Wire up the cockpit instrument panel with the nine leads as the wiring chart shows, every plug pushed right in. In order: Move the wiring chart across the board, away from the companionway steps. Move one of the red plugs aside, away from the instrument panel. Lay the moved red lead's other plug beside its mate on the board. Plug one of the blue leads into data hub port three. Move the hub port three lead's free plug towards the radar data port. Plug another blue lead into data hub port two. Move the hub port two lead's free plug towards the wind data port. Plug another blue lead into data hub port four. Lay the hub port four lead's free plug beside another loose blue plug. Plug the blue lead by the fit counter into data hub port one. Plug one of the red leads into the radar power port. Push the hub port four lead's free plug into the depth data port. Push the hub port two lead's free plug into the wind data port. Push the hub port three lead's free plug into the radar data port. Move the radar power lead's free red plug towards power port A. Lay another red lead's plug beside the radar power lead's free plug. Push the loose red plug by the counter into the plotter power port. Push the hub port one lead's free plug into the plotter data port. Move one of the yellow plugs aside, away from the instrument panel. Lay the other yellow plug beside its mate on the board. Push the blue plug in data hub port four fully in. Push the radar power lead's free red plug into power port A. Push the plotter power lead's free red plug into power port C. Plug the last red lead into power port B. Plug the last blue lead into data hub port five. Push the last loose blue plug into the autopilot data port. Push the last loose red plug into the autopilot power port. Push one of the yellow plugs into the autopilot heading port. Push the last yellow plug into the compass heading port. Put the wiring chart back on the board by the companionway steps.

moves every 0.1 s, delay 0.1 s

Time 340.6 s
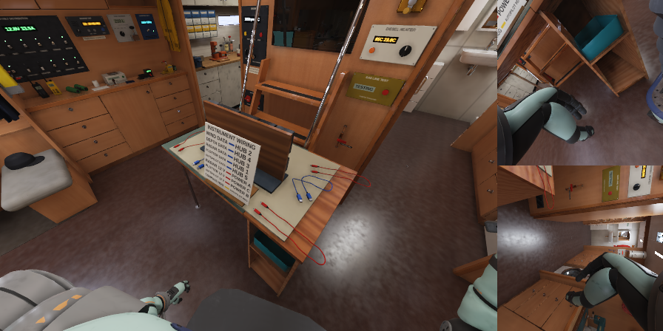C543 R646586290553579469548503588013t513522605i513557605m506537562e600609246 L429720285501600500453500412023t512478604i518443605m504443605e401614232 E518541

R492570524503493509500
R489579519504493510500
R486587512505493510500
R483594502505493510500e493513453
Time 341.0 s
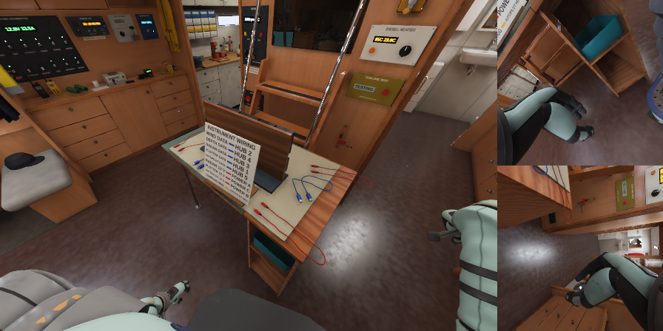C543 R641622302543587477538506592013t513522605i513557605m506537562e598616232 L429720286501600500453500412023t512478604i518443605m504443605e401614232 E518541

R479598489505494510500e493509450
R475598476505494509500e491507449
R470596465505494509500e489504450
R467592453505494510500e488501451
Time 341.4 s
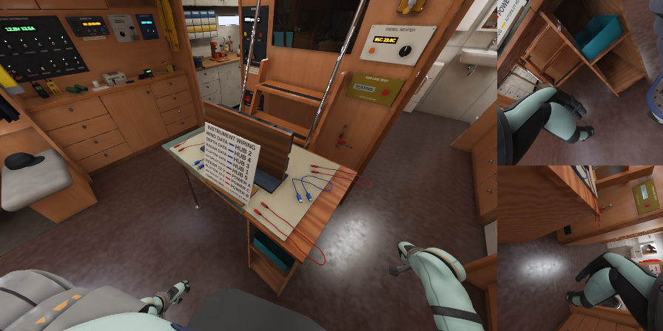C543 R633659298533593484531505595013t513522605i513557605m506537562e594621212 L429720286501600500453500412023t512478604i518443605m504443605e401614232 E518541

R464583443505494510500e488497452
R460573436504494510500e488494455
R459562432504495510500e489492459
R459551431504495510500
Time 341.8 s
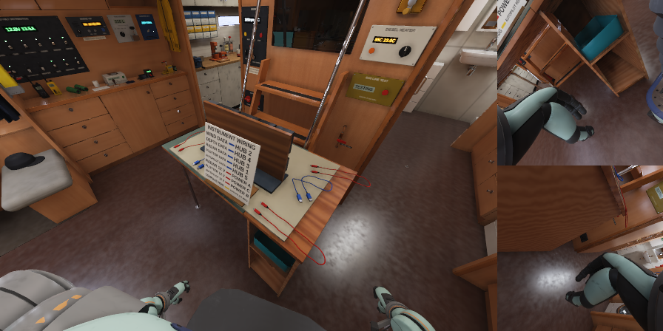C543 R614700272519598493521503598013t513522605i513557605m506537562e588620193 L429720286501600500453501412023t512478604i518443605m504443605e401614233 E518541

R461539434503496510500
R465528439502497509500
R469520447502498508500
R475513458502498507500
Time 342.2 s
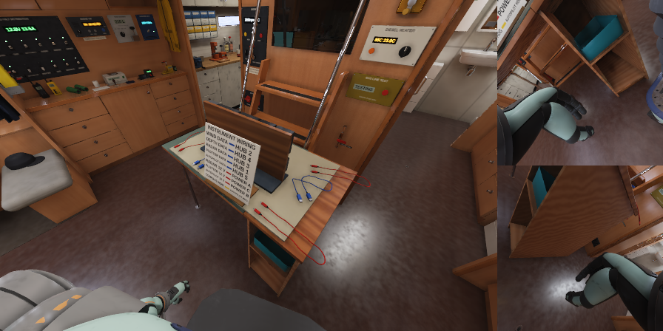C543 R597716244507600498516501599013t513522605i513557605m506537562e583616178 L429720286501600500453501412023t512478604i518443605m504443605e401614233 E518541

R482508470501499505500
R489504482500500503500
R495501493
hold
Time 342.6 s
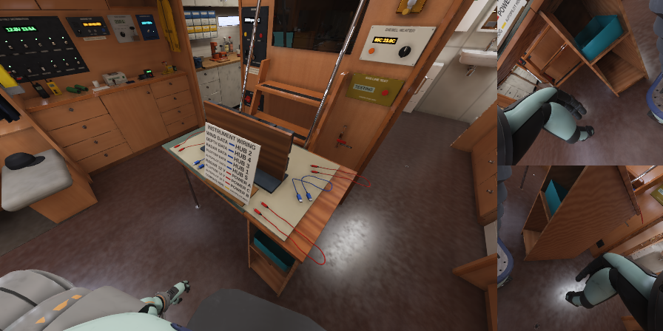C543 R590719233501600500515500599013t513522605i513557605m506537562e581614173 L429720286501600500453501412023t512478604i518443605m504443605e401614233 E518541

hold
hold
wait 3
R501500501
hold
